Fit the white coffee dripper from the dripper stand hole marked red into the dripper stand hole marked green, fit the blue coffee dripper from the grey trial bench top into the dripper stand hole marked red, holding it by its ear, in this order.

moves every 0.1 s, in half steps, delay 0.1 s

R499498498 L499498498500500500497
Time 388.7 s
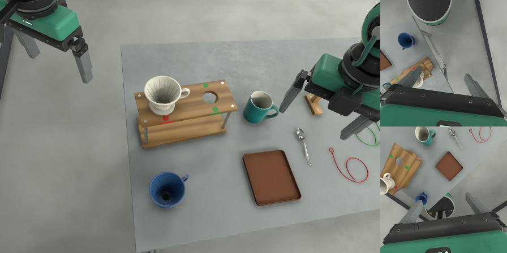C558 R569595320499600500590501457110e601553232 L450598343500600499410500543110e360557319

L509502501500502500500
L520510507500508500492
L540520513500516500500
L560530523500522500490
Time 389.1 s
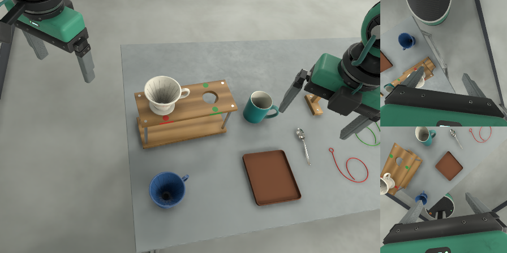C558 R569595320500600500590501457110e601553233 L454601345500600499412501548099e364558321

L575536529502526499500
L581540533503530501491
R500498496 L586542533503532501500
L586542533502532499491e593514525
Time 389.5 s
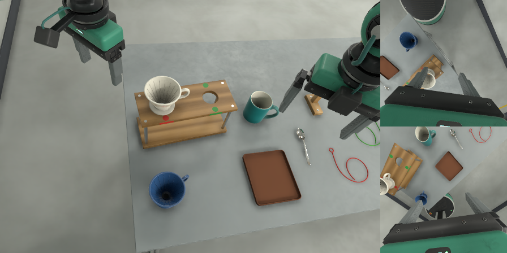C558 R569595320500600500590501457110e601552233 L471609352499600499424500565080e381561328

L584542534502530499500e591514520
L585542536502530499491e591518516
L585542536502532499500
L587542535502532499491
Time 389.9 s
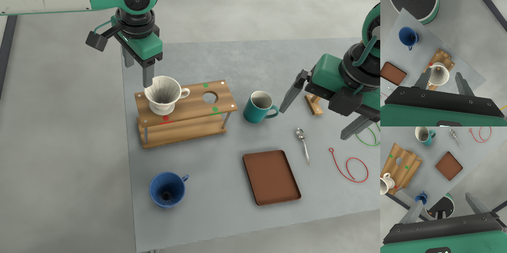C558 R570595320499600500590501457110e601552232 L489619359499600499441500581062e399564331

L586542533502532499500
L587542535502532499492
L580540535502530499500
L574538531502528499497
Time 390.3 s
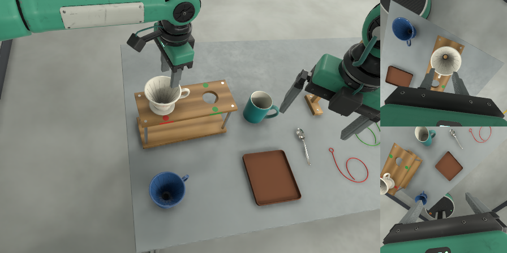C558 R570595320499600500590501457110e601552232 L505627366499600499458501591045e415569331

L556536524502524499500
L530532513502518499500e549516488
L509520505
hold
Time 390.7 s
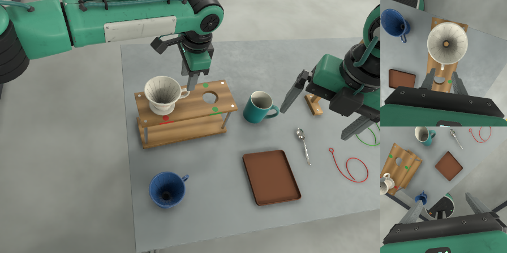C558 R570595320499600500590501457110e601552232 L515635370499600499473500596042e431573329

hold
hold
hold
hold
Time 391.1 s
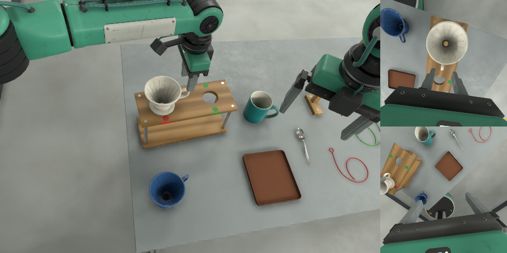C558 R570595320499600500590501457110e601552232 L515635370500600500472500596042e431574329

hold
L496496495
hold
hold
hold
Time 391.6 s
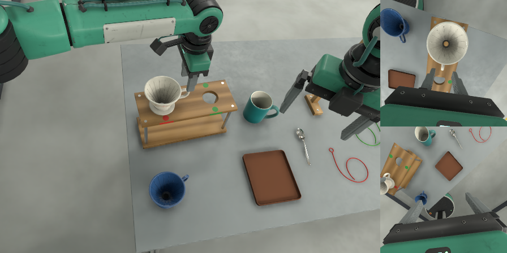C558 R570595320499600500590501457110e601552232 L515635370500600500472500596042e430573329

L496516495500502500500
L495538493
L496564495
L498574496
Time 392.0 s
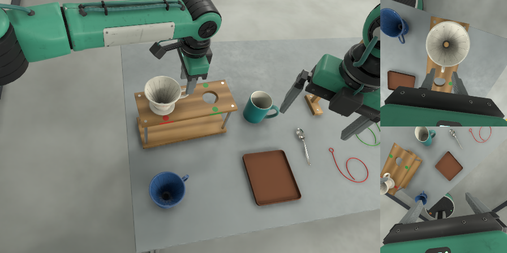C558 R570595320499600500590501457110e601552232 L515639369500600500473500596042e430576329

L498566496
L497546497
L497522499
hold
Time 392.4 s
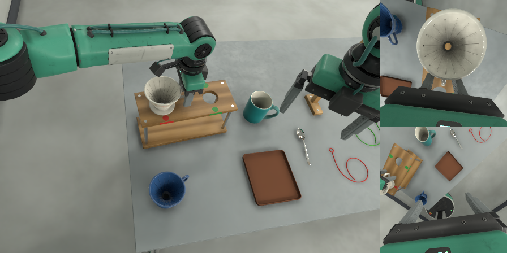C558 R570595320499600500590501457110e601552232 L515653369500600500473500596042e431584328

hold
L499498498502500499460
L499498498500500500460
L497498497500500500468
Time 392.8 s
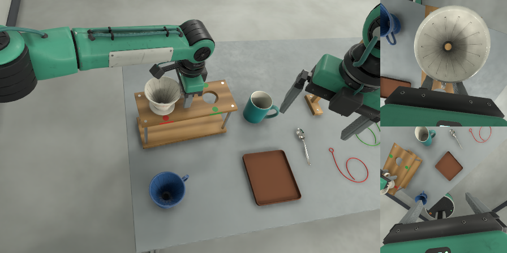C558 R570595320499600500590501457110e601552232 L515654369500600500473500596021e431584328

Le508496499
hold
L497498499
hold
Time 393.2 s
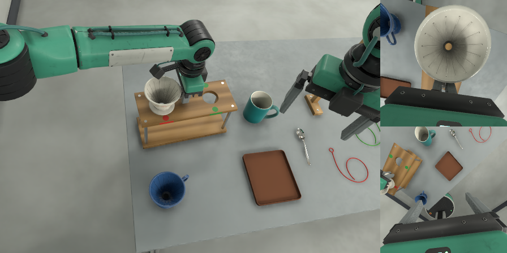C558 R570595320499600500590501457110e601552232 L515653369500600500473500596008e431583328

hold
L497480499
L499464498502502499500
L507454495500512500500
L514458492498524501500
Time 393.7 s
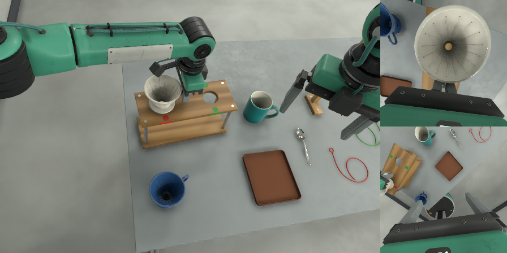C558 R570595320499600500590501457110e601552232 L515649369500600501474500597008e430580328

L522472491499532503500
L526488489501536502500
L526496489501536502500
L526496489500536500500
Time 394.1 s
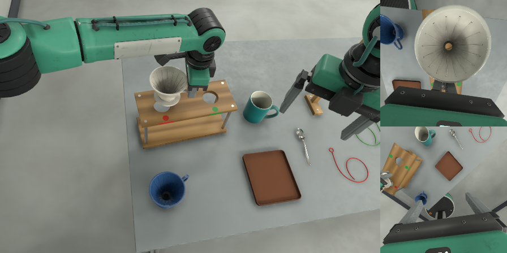C558 R570595320499600500590501457110e601552232 L520645367500600500498500600008e436579327

L526496489500538500500
L524496490501538502500e537498484
L524496490501538502500
L526494489501538502500
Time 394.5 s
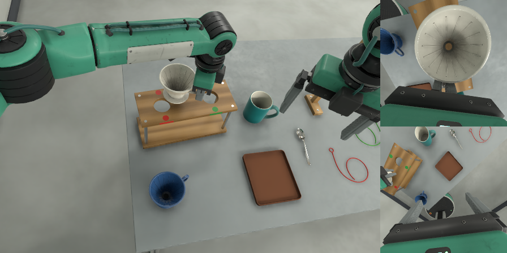C558 R570595320499600500590501457110e601552232 L526645366500600500526500597008e442579325

L524496490501536502500
L524496490500536500500
L524496490500536500500
L525496487503538501500
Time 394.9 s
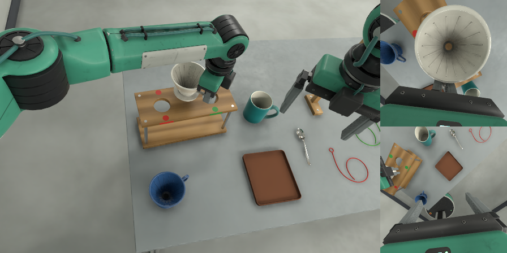C558 R570595320499600500590501457110e601552232 L532645364500600499551501586008e448580322

L526496489503538501500
L526496489500538500500
L524496490500536500500
L521498489501538502500
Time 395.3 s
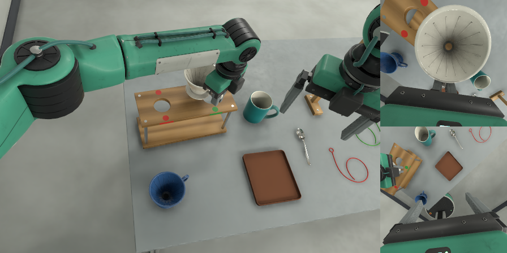C558 R570595320499600500590501457110e601552232 L538645362500600499573500568008e455581318

L518500490501536502500
L512504493503532501500
L505506496502524499500
L499504498502516499500
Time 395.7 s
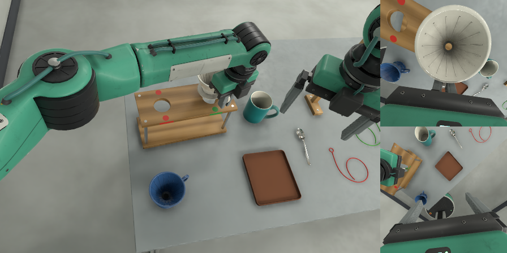C558 R570595320499600500590501457110e601552232 L542646360499600500588501548008e460582316

L497500497500508500500
hold
L497496497
L497496497502500499500
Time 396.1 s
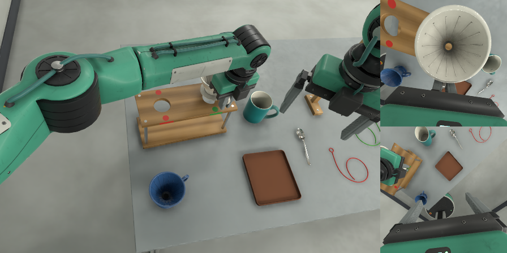C558 R570595320499600500590501457110e601552232 L542647360500600499590501543008e460582315

hold
hold
hold
hold
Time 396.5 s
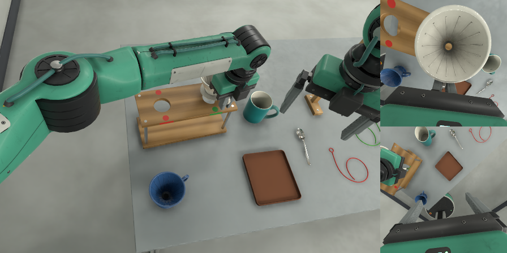C558 R570595320499600500590501457110e601552232 L542647360500600500590500543008e460582316

Le508496492
L495496498
hold
hold
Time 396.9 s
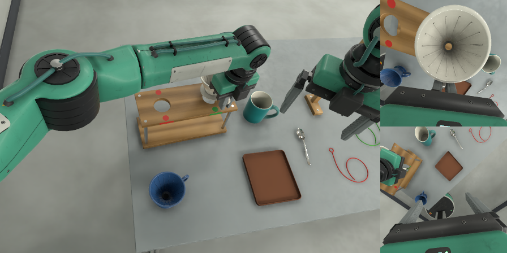C558 R570595320499600500590501457110e601552232 L542647360500600500590500543008e460582316

hold
L493506494
L492516492
L492522492
L494522496
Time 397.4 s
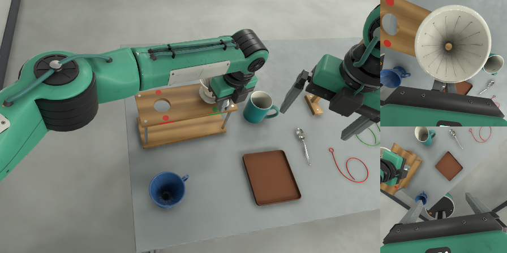C558 R570595320499600500590501457110e601552232 L542650360500600500590500543008e459583316

L495520498
L496514500
L496506500
hold
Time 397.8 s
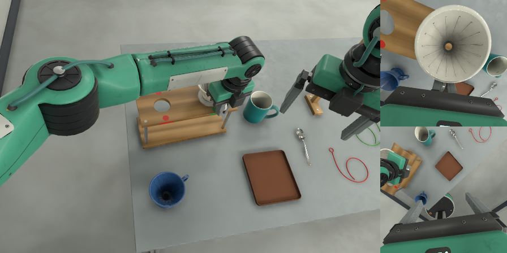C558 R570595320499600500590501457110e601552232 L542654360500600500590500544008e459585316

hold
hold
L497502497500500500534
hold
L497500497
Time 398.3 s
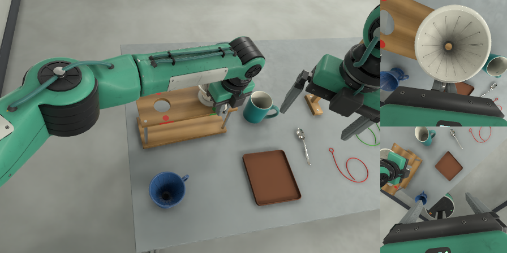C558 R570595320499600500590501457110e601552232 L542654360500600500590500544018e459586315

hold
hold
hold
hold
L497478497
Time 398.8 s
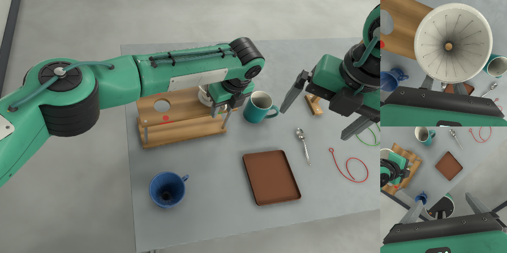C558 R570595320499600500590501457110e601552232 L542654360500600500590500543042e459586315

L497456497
L493428494500504500500
L487418484500510500500e480454515
L472438455500530500500e448460531
